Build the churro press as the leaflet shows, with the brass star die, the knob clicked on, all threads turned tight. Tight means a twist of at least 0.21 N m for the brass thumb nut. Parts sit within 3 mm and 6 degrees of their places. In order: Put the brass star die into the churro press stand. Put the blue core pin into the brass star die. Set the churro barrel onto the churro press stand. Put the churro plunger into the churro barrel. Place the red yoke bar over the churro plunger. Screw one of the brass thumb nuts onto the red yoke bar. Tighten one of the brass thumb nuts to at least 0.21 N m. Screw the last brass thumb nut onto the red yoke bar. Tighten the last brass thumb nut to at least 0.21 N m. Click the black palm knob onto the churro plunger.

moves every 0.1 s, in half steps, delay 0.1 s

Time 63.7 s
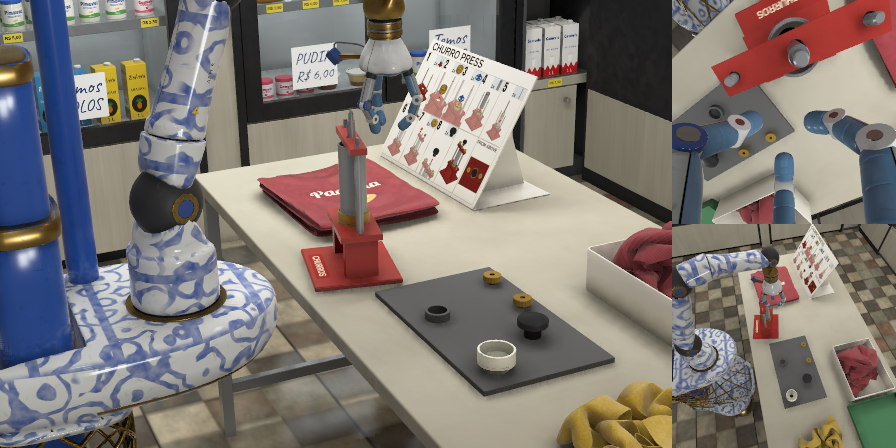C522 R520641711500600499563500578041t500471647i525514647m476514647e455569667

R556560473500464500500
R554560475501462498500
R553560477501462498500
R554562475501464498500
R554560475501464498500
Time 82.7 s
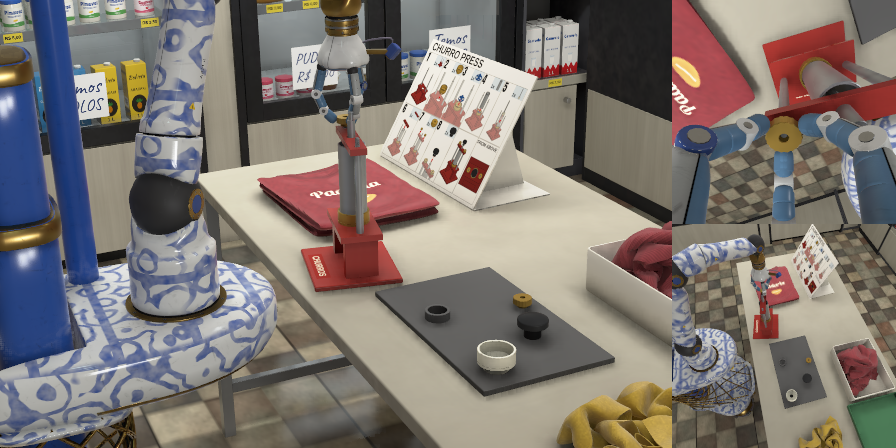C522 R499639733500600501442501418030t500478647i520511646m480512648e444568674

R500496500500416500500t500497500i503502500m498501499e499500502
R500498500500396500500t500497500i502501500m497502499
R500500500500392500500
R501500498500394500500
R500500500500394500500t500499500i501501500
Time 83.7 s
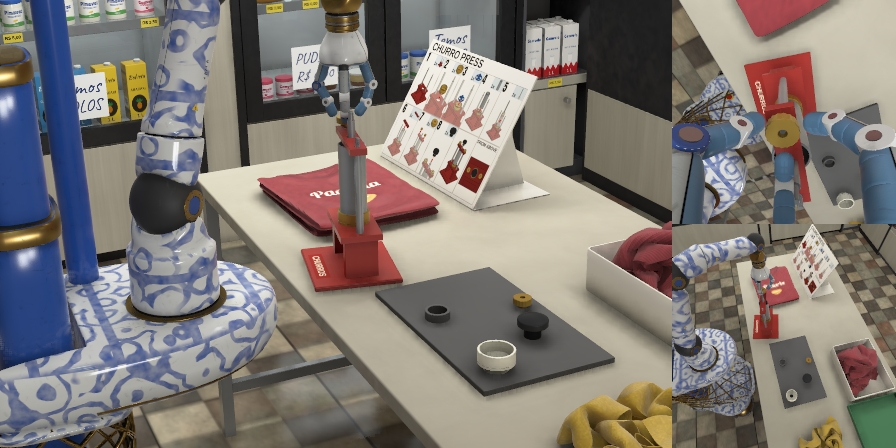C522 R499638733500600501594500466037t500473646i523514646m477514646e447568672

R500500500500394500500
R500500500500394500500
R500500500500394500500
R500500500500394500500
R500500500498394499500
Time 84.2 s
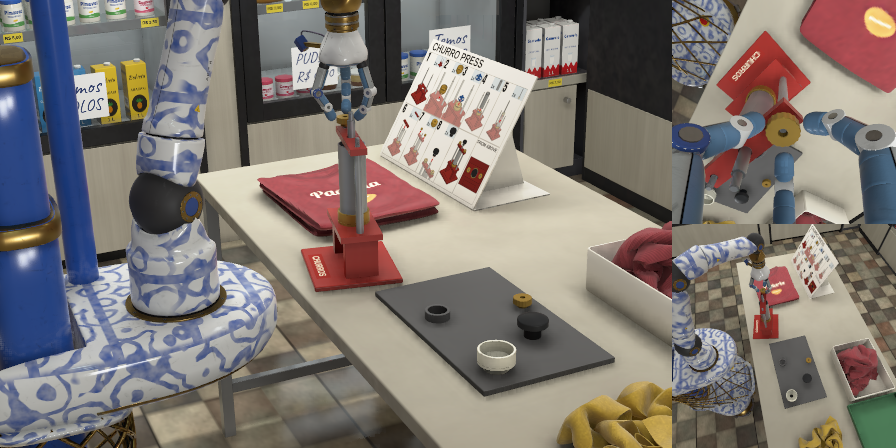C522 R499638733500600501579499562037t500473646i523514646m477514646e448568670

R500498500498394499500
R500498500500392500500
R501500498500392500500
R501500498500394500500
R500500500500394500500
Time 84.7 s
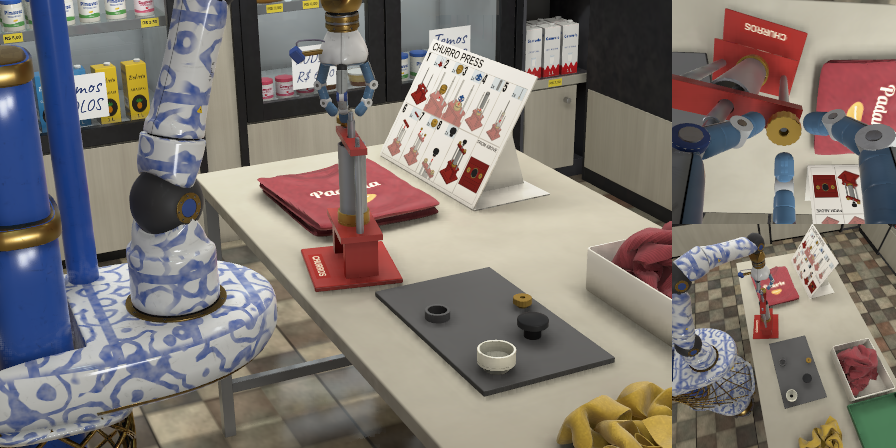C522 R500638733500600501489499599037t500473646i523514646m477514646e450568669

R500500500500394500500
R500500500500394500500
R500500500498394499500
R500500500498394499500
R500498500500394500500e500500500
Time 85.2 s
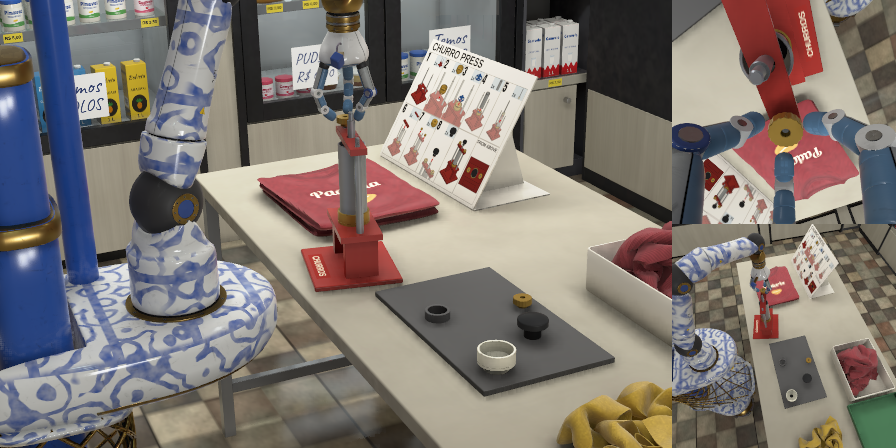C522 R500638733500600500410500544037t500473646i523514646m477514646e452568668

R500498500500394500500
R497500500500400500500
R500500500500438500500
hold
hold
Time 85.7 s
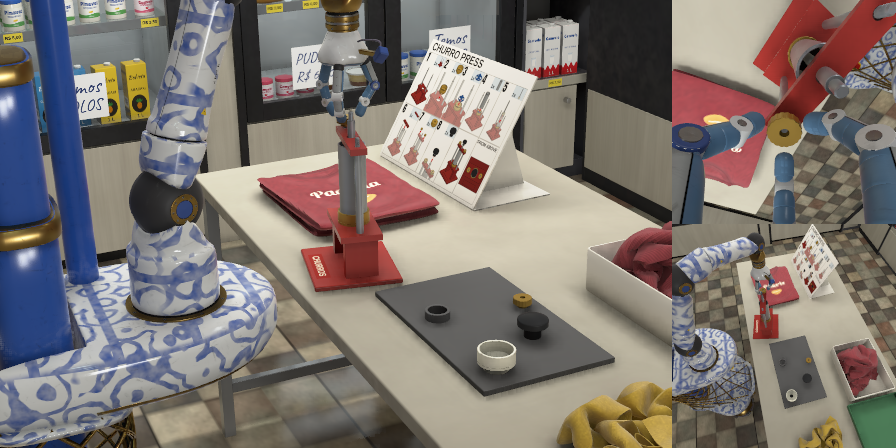C522 R499638733500600500405500468037t500473646i523514646m477514646e452568668

hold
R498506499t500505500i497498500m504497500
R498510499
R500510500t500505500
R500508500t500505500i497498500m504498500
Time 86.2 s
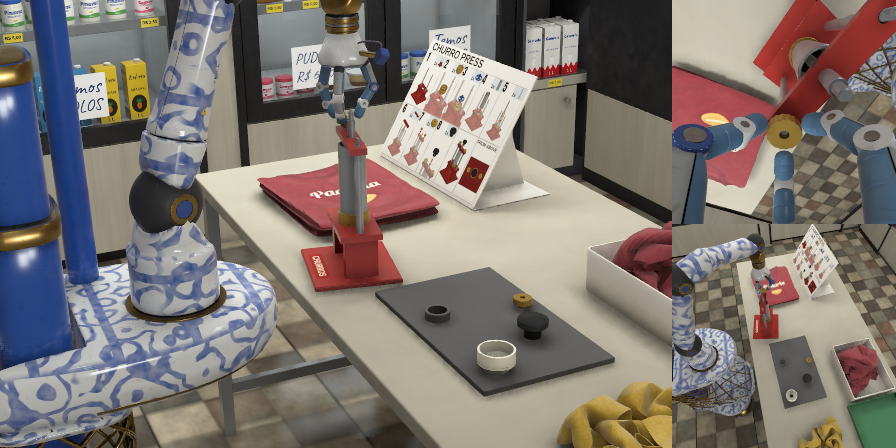C522 R499640733500600500405500468031t500477647i521512646m480512647e452568668

Rt500499500i497498500m501500500
R500504497500506500500t500503499i497498499m504498498
R500504497500544500500t500508496i490495496m511494495
R500502500500584500500t500514494i485492492m517490491
R500500500500602500500t500515493i484492492m517489491
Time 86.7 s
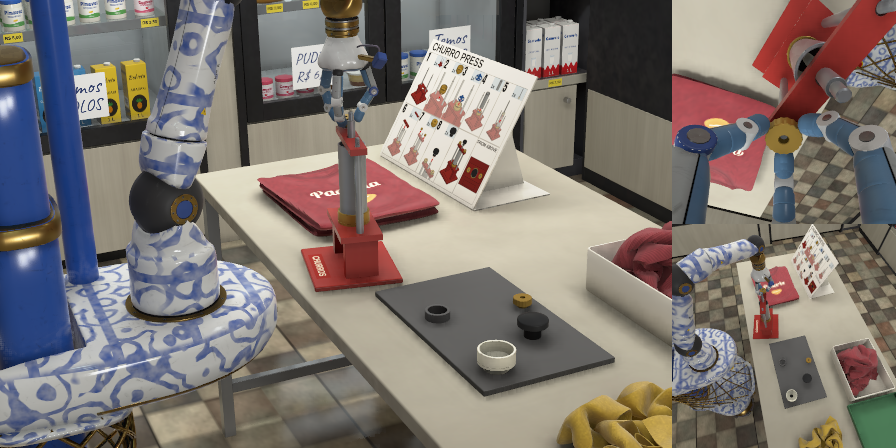C522 R499641733500600500400500491027t500479646i519510646m481511646e452568668

R500500500500606500500t500514494
R500500500500608500500
R500500500500608500500
R500500500500608500500
R500500500500606500500
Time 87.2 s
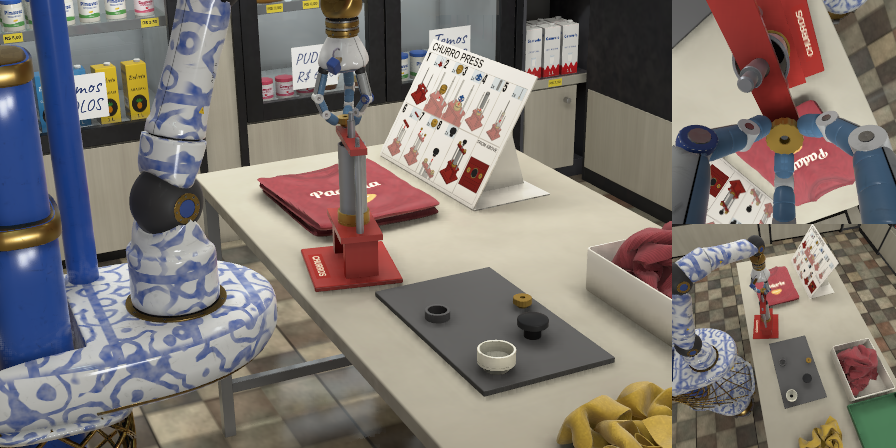C522 R499641733500600500439500579026t500479646i519510646m482511646e450568669

R500500500500606500500
R500500500500606500500
R500500500502608501500
R500500500500608500500
R500500500500606500500
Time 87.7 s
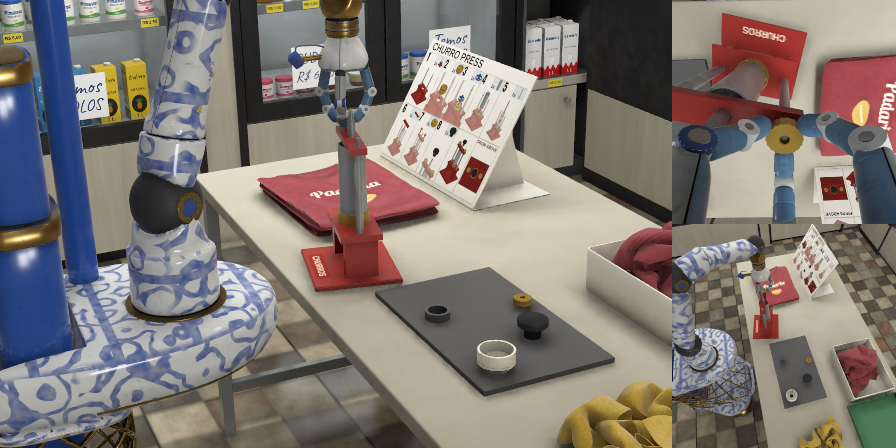C522 R499641733500600501535499594026t500479646i519510646m482511646e449568670

R500500500500606500500
R500498500500606500500
R502500501500606500500
R502500501501606498500i484493492m515489491
R500498500501606498500
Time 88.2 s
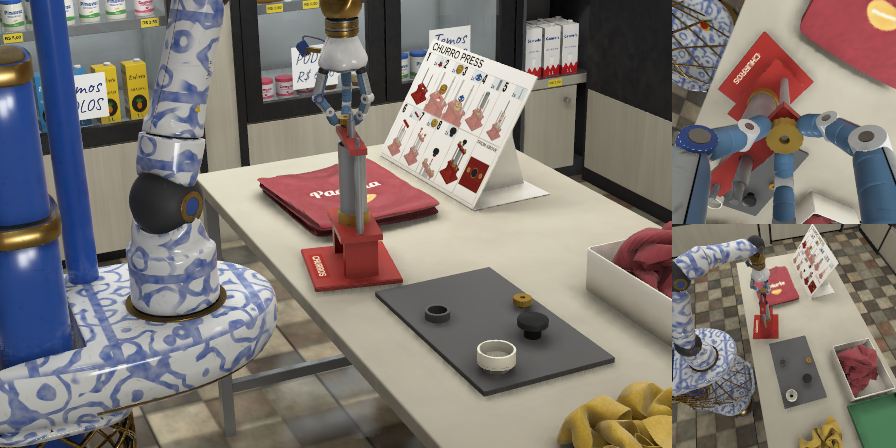C522 R499641733500600500598500521026t500479646i519510646m482511646e447568672

R500498500500606500500
R500500500500606500500
R501500498500608500500
R501498498500608500500
R501498498501606498500
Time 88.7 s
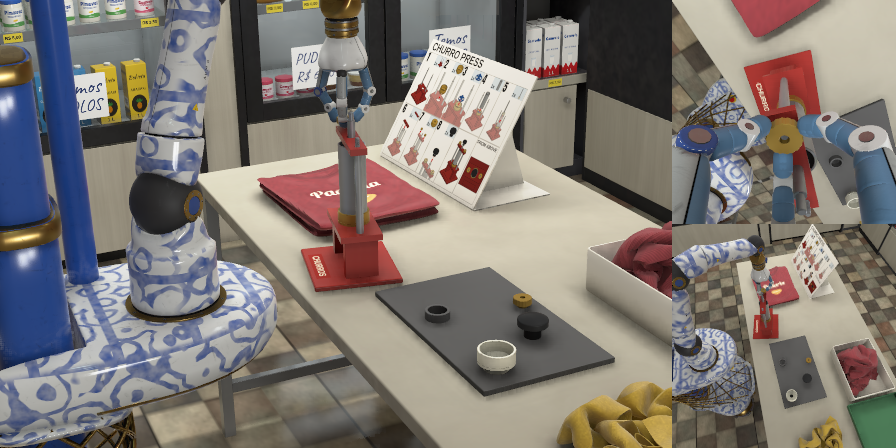C522 R499641733499600500569501428026t500479646i519511645m481509646e446568673

R500498500501606498500
R500498500500606500500
R501498498500606500500
R501498498500608500500
R501498498500600500500
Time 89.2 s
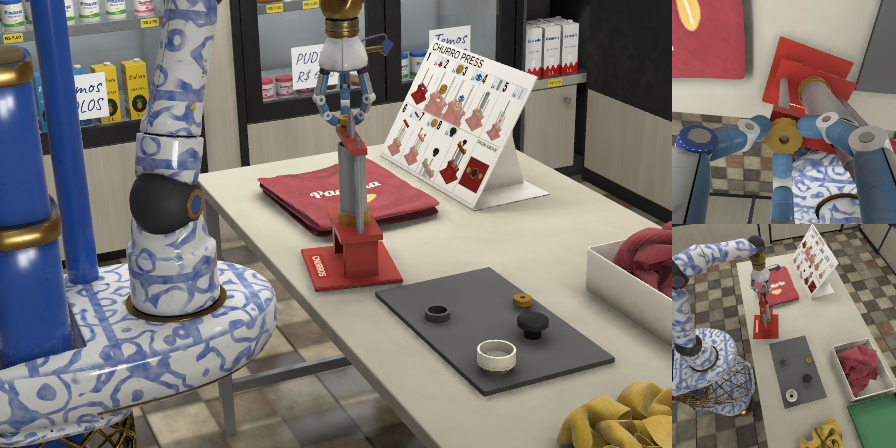C522 R499641733500600501476501403026t500479646i518511645m481509646e445568674

R500498500500562500500
R500498500500522500500m517491492
hold
hold
hold
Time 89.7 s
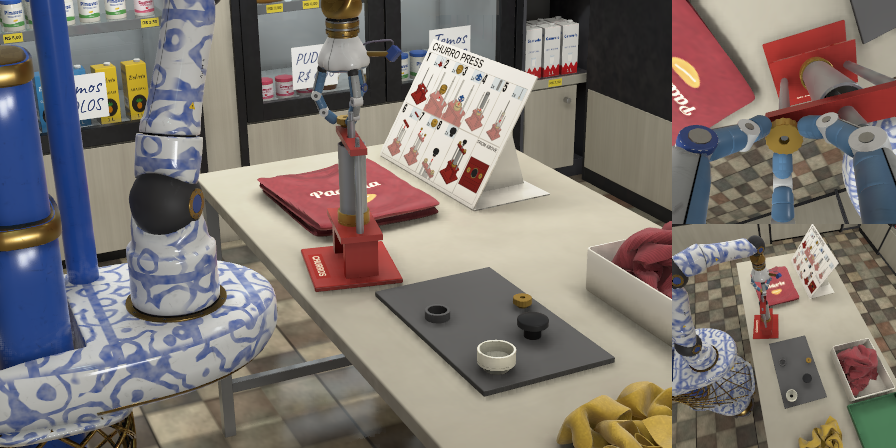C522 R499641733499600501442500419026t500479646i518511646m481510646e444569675

hold
hold
R498496499i486491493m518491491
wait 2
R501494498t500510496i489493495m513493494
R501492498t500503498i496498498m504497498
R500486497t500499500i501500500m499500500
R500482497500492500500t500499500i501501500
R500488500498456499500t500499500i502501500m499501500
R500498500498416499500t500496500i503502500m497502500
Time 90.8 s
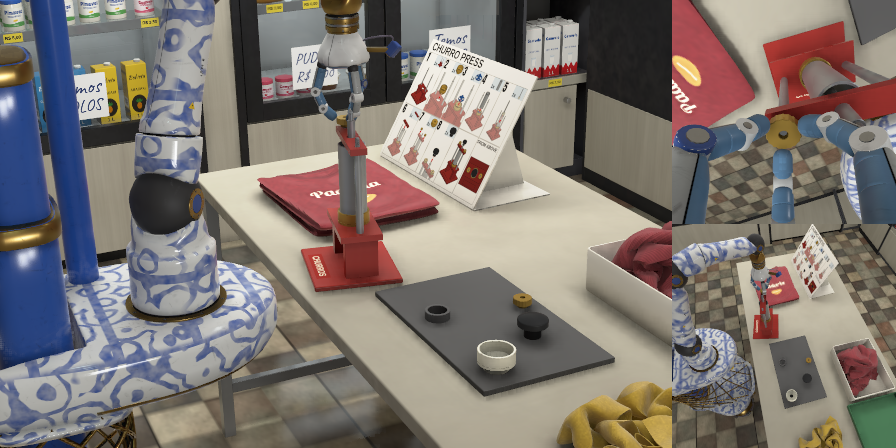C522 R499638732500600501448500415028t500478646i519512646m480510646e444568674

R499500502500396500500
R500500500500392500500t500497500i502501500m498502500
R500500500500392500500t500498500
R500500500499394502500i502500501
R501500498499394502500e502500501
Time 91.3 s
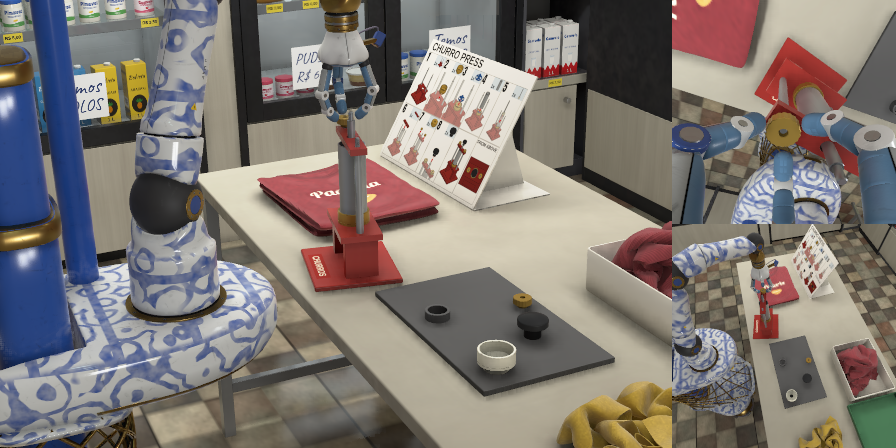C522 R499638733500600500541500409036t500473646i522513646m477513646e446568672

R501500498500394500500
R500500500500394500500
R500500500500392500500
R500500500500394500500
R498498499500394500500
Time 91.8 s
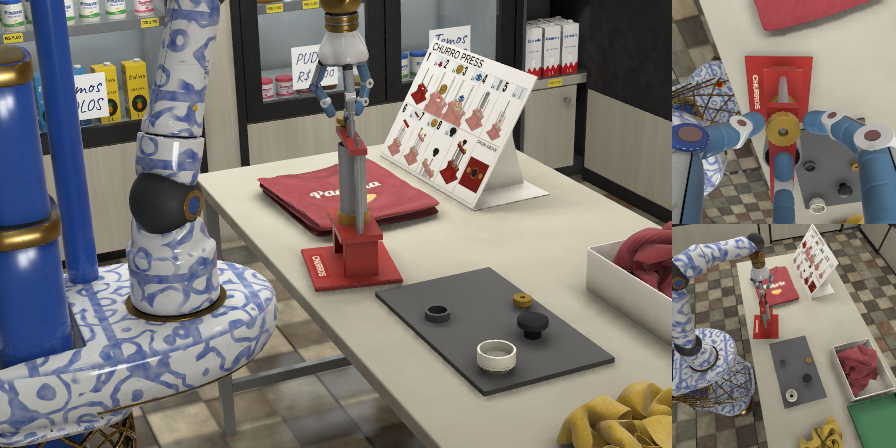C522 R499638733500600501599500486037t500473646i524513647m477513646e447568671

R500498500499394502500
R500500500499394502500
R500500500500394500500
R500498500500394500500
R500500500500392500500
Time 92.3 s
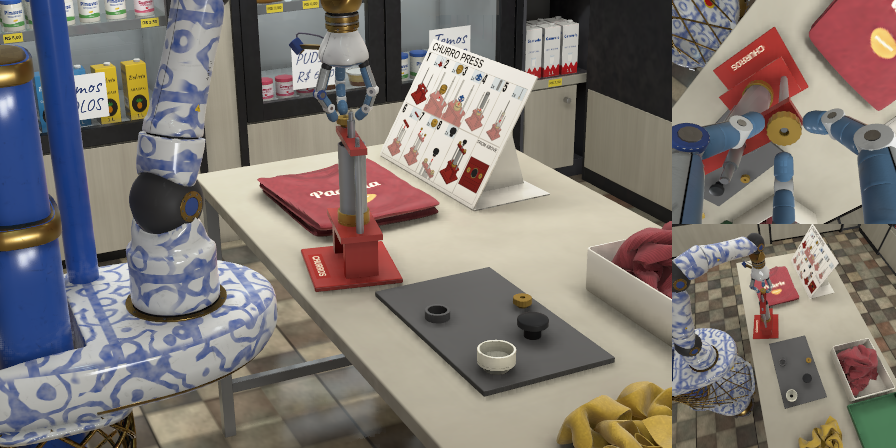C522 R499638733500600501565499576037t500473646i524513647m477513646e448568670

R500500500500394500500
R500498500500394500500
R500500500500394500500
R500500500500392500500
R500500500500392500500
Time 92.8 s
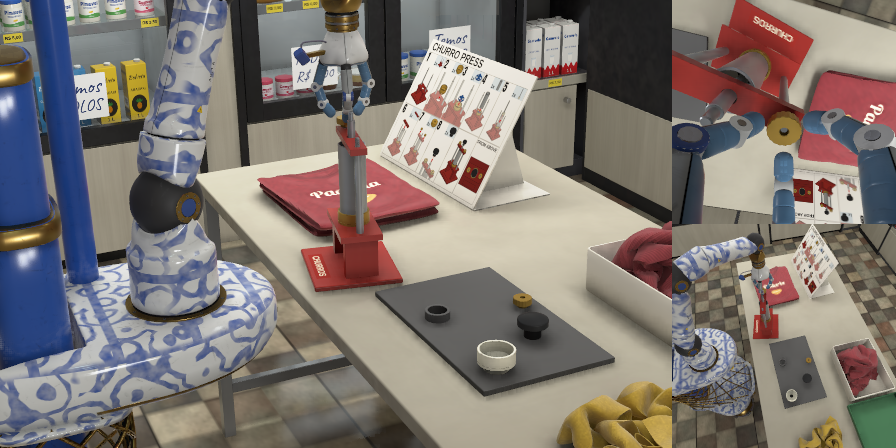C522 R499638733500600501470499595037t500473646i524513647m477513646e450568669

R500500500500394500500
R500500500500394500500
R500498500500394500500
R500498500501394498500e498500499
R500500500501394498500
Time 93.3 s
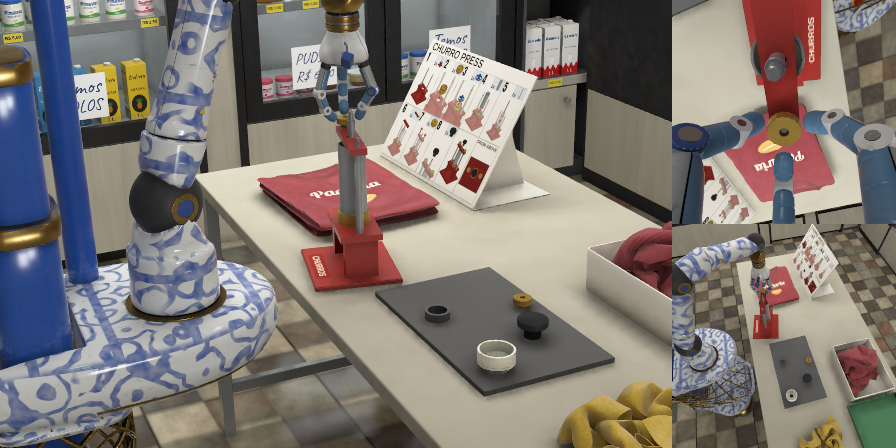C522 R499638733499600501403499525037t500473646i524513647m477513646e451568668

R498500499500400500500
R501500498500438500500
R500500500500478500500
hold
hold
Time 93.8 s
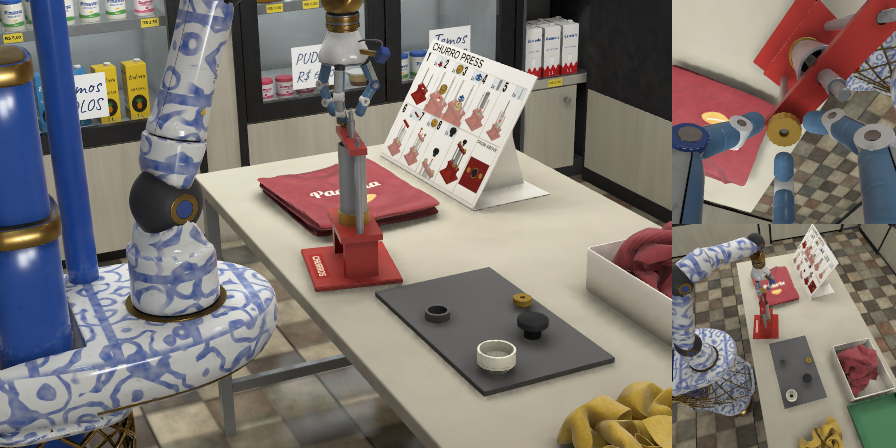C522 R499638733499600500405500467037t500473646i524513647m477513646e452568668

hold
hold
R500506500t500504500i495498500m504498500
R500510500
R500510500t500504500i495498500m504498500
R498508499t500504500i495497500m504498500
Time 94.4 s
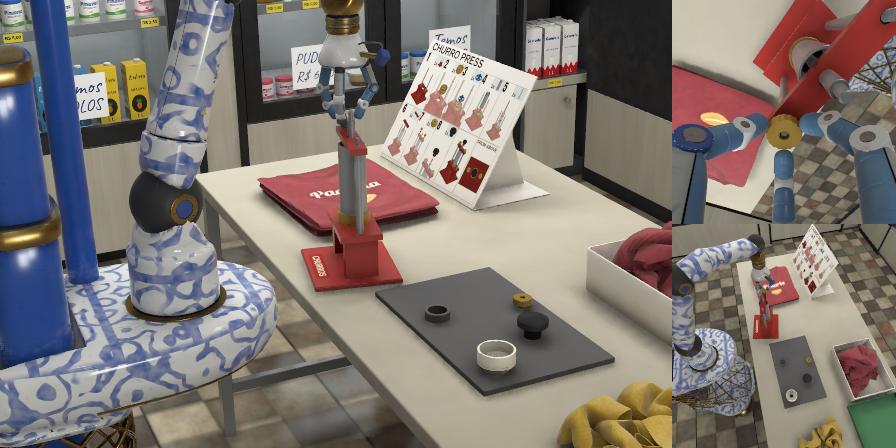C522 R499640733499600501405500468030t500477646i520512647m480511647e452568668

R500506500t500502500i500500499m500501500
R500504500500508500500t500504498i493496497m507496497
R500504500500544500500t500510496i487492493m513492493
R500502500500584500500t500513494i482489490m518489490
R500500500500604500500i482491491
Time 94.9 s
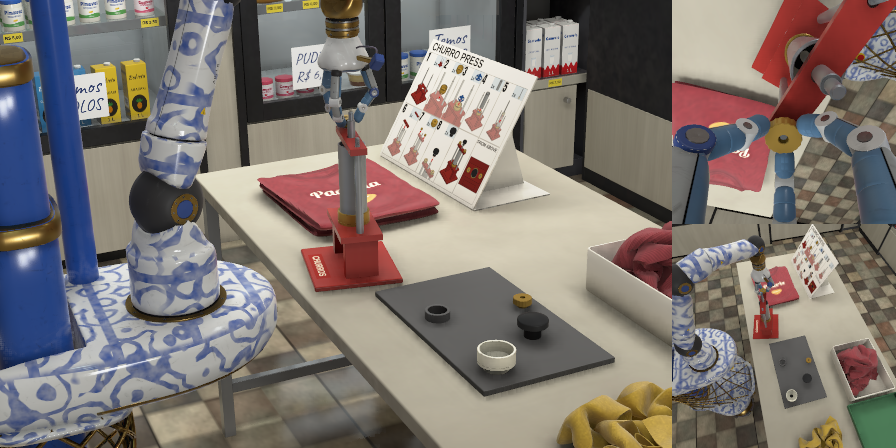C522 R499641733500600501400500500026t500478646i519509646m482511646e452568668

R501500498500606500500m515489492
R501500498500606500500
R501500498500606500500i482492492
R500500500500606500500
R500500500499608502500
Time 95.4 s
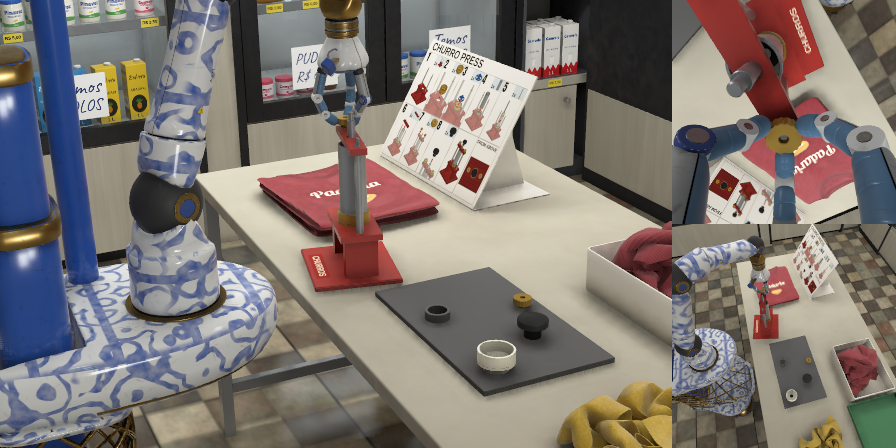C522 R499641733500600501447499585026t500479646i518510646m482511646e450568669

R501500498499608502500
R501500498500606500500
R501500498500606500500
R501500498500608500500
R501500498500608500500
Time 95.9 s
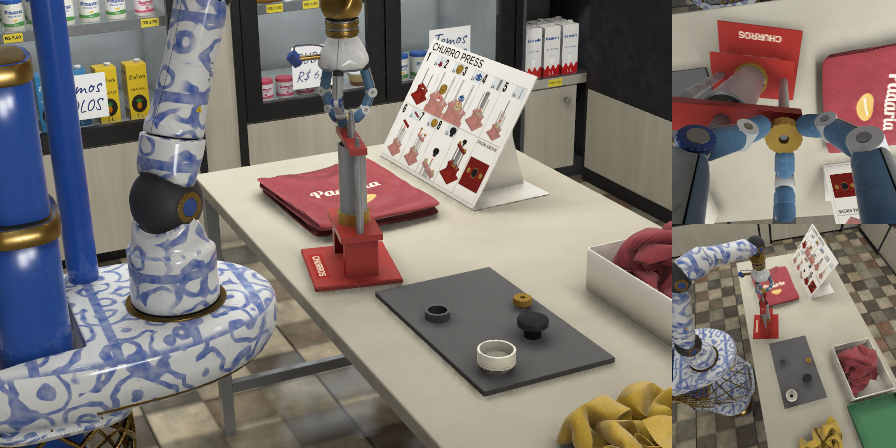C522 R499641733500600501544500590026t500479646i518510646m482511646e449568670

R500500497500606500500
R498500499500606500500i482493491m514488492
R500500500500606500500
R501500498500606500500
R500500497500608500500
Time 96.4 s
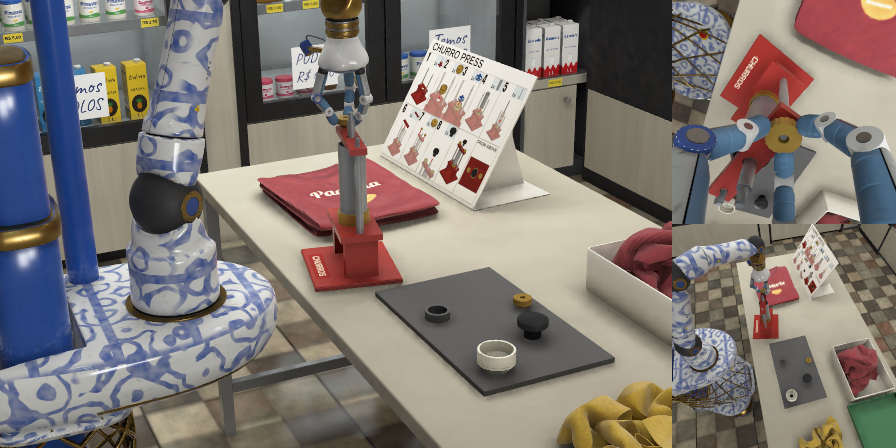C522 R499641733500600501599500511026t500479646i518510646m482510646e447568672

R498500499500608500500
R498498499500606500500
R498498499500606500500
R498500499500606500500
R498500499500608500500
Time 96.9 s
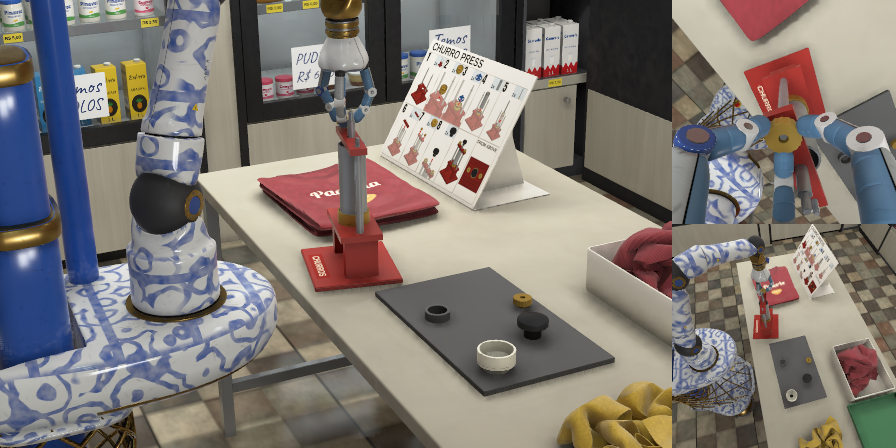C522 R499641733500600501562501421026t500479646i518510646m482510646e446568673

R500498500500606500500
R500498500500606500500
R500498500500606500500
R500498500500608500500
R500498500500600500500
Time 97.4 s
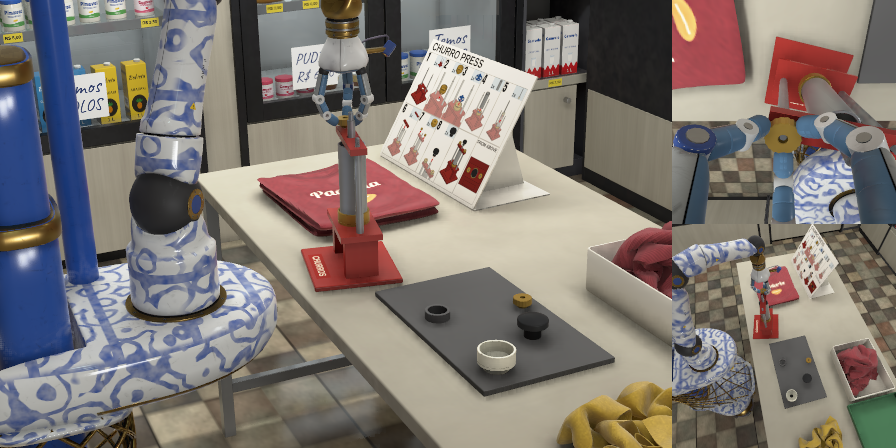C522 R499641733499600501466500406026t500479646i517510646m481510646e444568674

R500498500501562498500
R500498500500522497500
hold
hold
R500496500t500509496i487494494m512491494
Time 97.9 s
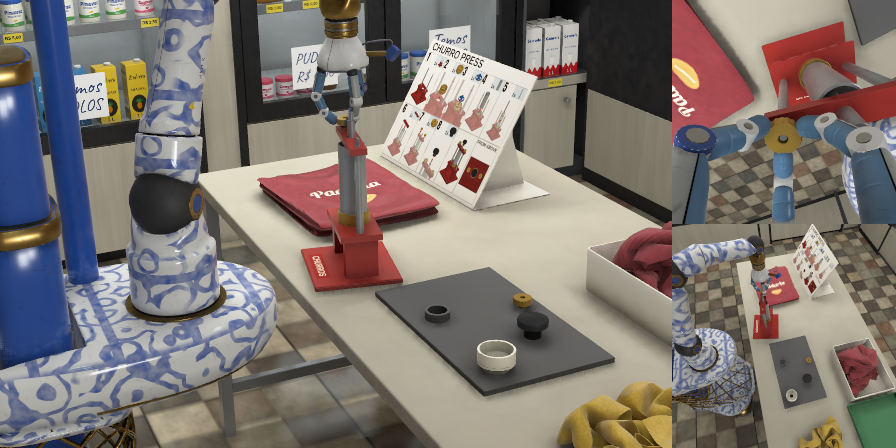C522 R499641733500600500442501419026t500479646i517510646m481510646e444568674

R500494500t500503499i496498498m504497498
R500488500t500499500i501500500m499500500
R500484500502492501500t500499500i501501500m499500500
R500488500500456500500t500498500i501501500m499501500
R501496498499416502500t500497500i503501500m498502500
R500500500499398502500i504502500m497502500e502500501
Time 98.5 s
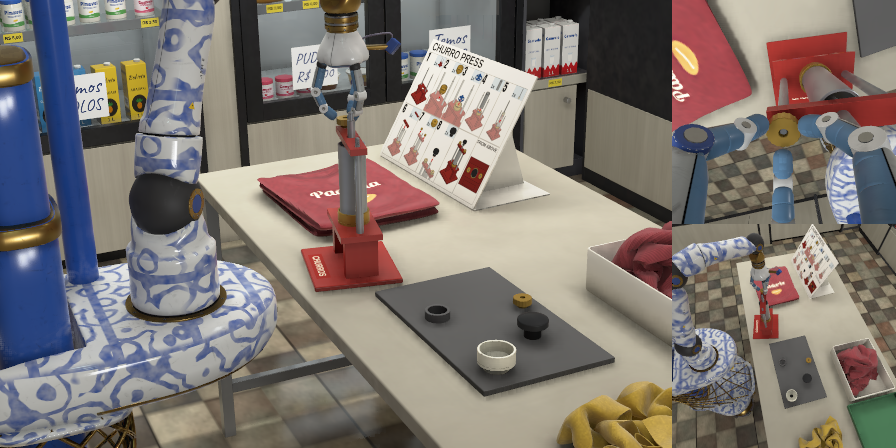C522 R499638733500600501471501404031t500476646i519512646m479511646e444568674

R500500500500394500500t500498500m498502500
R498500499500392500500
R501500498500392500500m499501500
R500500500500394500500t500499500i501500500
R500500500500394500500
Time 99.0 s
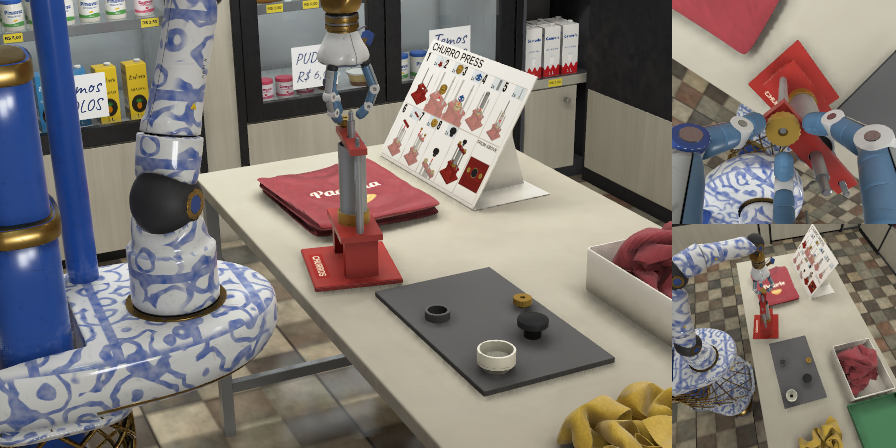C522 R499639733500600501566500425036t500474646i523513646m477513646e445568673

R501500498500394500500
R500500500500394500500
R500500500500392500500
R500500500500392500500
R500498500499394502500
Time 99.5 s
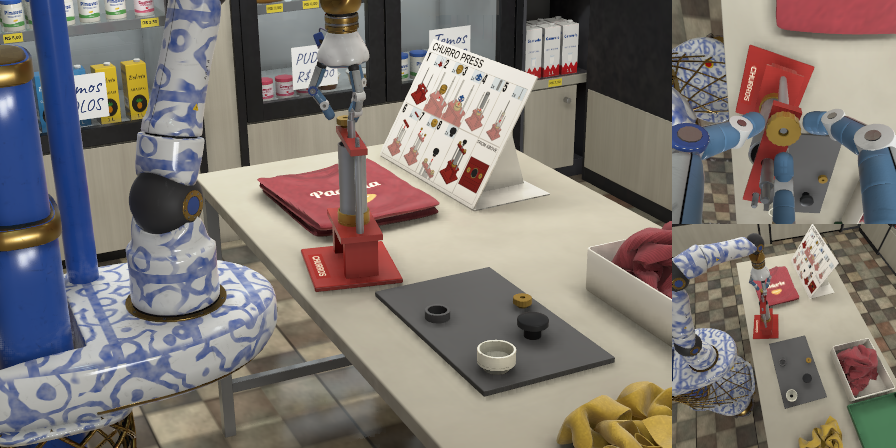C522 R499639733500600501599500516037t500473646i523513646m477513646e447568671

R500498500499394502500
R500500500500394500500
R500500500500394500500
R500500500500394500500
R500500500500394500500
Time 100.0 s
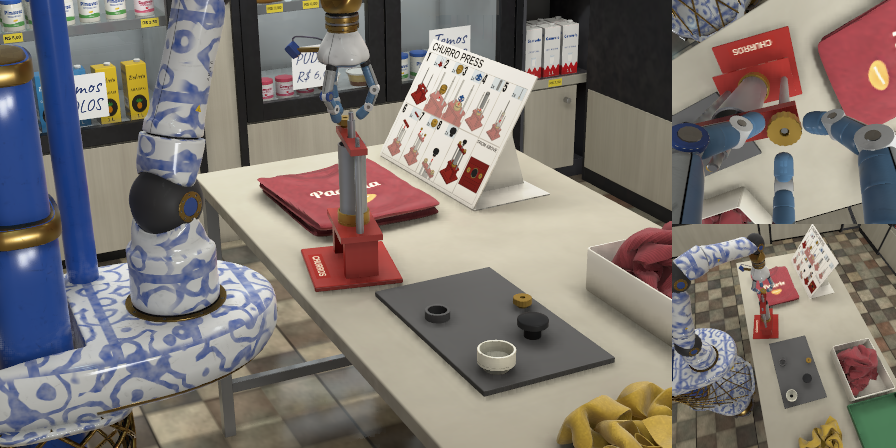C522 R499639733500600501539500592037t500473646i523513646m477513646e449568670

R498500499500394500500
R500500500500394500500
R500498500500394500500
R500498500500394500500
R501500498500392500500e498500499
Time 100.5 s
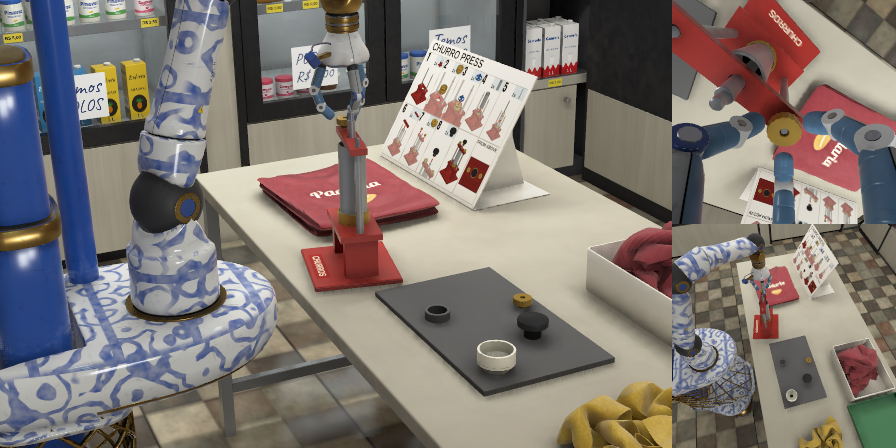C522 R499638733500600501443499582037t500473646i523513646m477513646e450568669

R501500498500392500500
R500500500500394500500
R500500500501394498500
R500500500501392498500
R498498499500402500500
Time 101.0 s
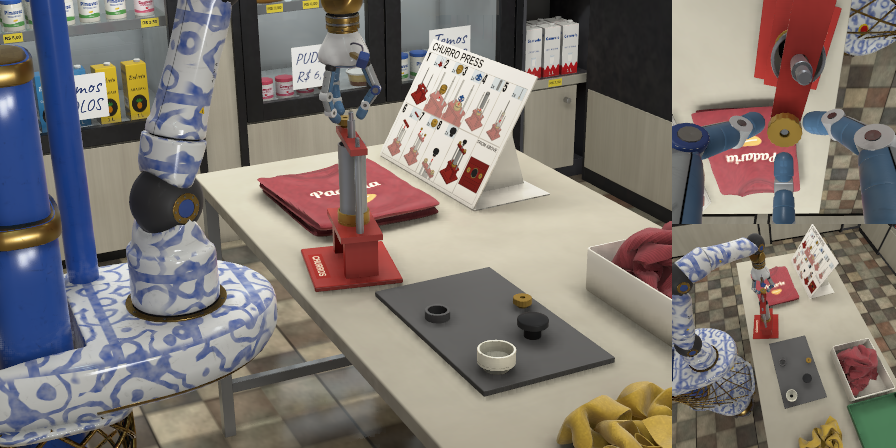C522 R499639733500600501400500495037t500473646i523513646m477513646e451568668

R500500500500438500500
R500500500
hold
hold
R500504500500500500500t500502500i498499500m502499500
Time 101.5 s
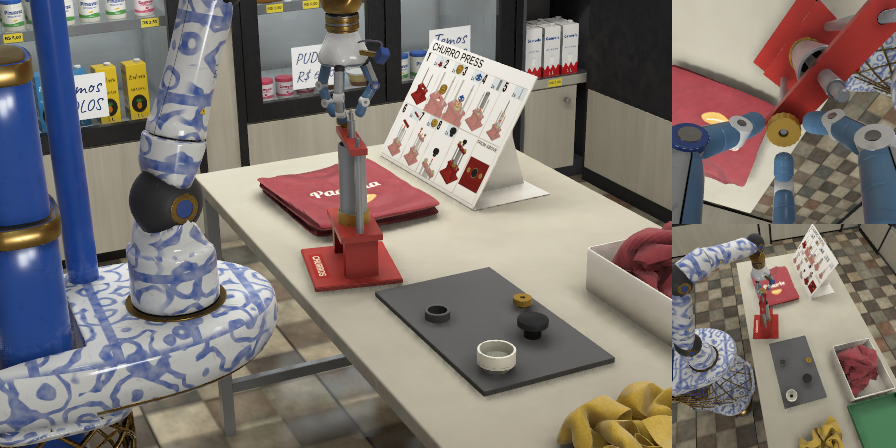C522 R499639733500600501405500468037t500473646i523513646m477513646e452568668

R500510500t500504500i496498500m504498500
R499510502
R500508500t500504500i496498500m504498500
R500504500t500504500i496498500m504498500
R500502500500508500500t500499500i496498500m502499500
